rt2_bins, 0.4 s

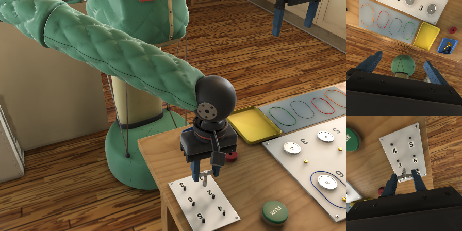R 900 -254 71, -1 0 -100, -18 -98 0, 39. L 715 140 275, 0 0 -100, 0 -100 0, 110. Camera 1303 -559 628, -69 38 -61, 48 88 0

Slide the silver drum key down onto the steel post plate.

0 167 102 128 128 127 91 188 128 128 128 128 128 128 0
